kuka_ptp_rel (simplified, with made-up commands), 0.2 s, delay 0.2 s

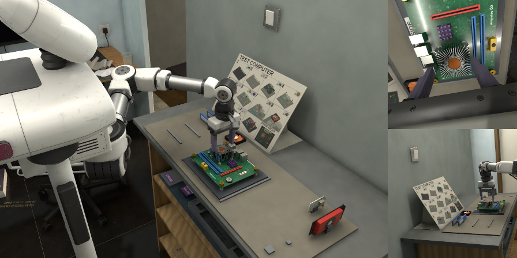R joints -65 103 85 114 77 89 37, 681 49 99, 1 1 -100, -100 -5 -1, 70. Torso joints 595. Base. Camera 84 -765 827, 42 72 -55, 86 -50 0

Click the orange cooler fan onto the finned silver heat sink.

PTP_REL {A1 1.61, A2 1.07, A3 2.11, A4 -6.46, A5 -0.58, A6 -0.40, A7 -12.39}
GRIP(77.2)
